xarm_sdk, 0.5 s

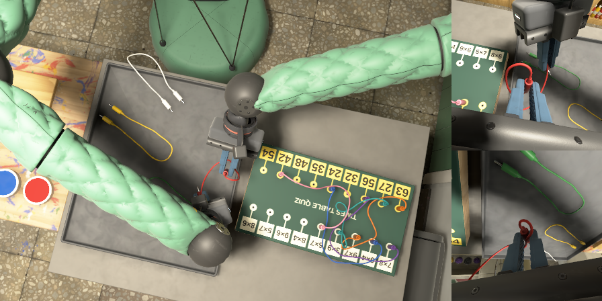R 787 22 124, -44 -14 -89, 31 -95 0, 11. L 722 85 185, 63 -19 -76, -29 -96 -1, 10. Base. Camera 801 85 1137, -13 0 -99, 0 100 0
right.set_servo_cartesian([786.8, 22.1, 123.8, -180.0, 27.3, 17.8])
right.set_gripper_position(82)
left.set_servo_cartesian([721.6, 84.7, 184.6, -179.5, -41.0, -17.3])
left.set_gripper_position(79)
base.move(0.0, 0.0, 0.0)

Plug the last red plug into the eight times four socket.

right.set_servo_cartesian([821.4, 114.9, 210.3, -179.8, 0.2, 44.1])
right.set_gripper_position(0)
left.set_servo_cartesian([721.9, 214.5, 218.2, -179.5, -46.4, -29.9])
left.set_gripper_position(3)
base.move(0.0, -0.1, -0.1)
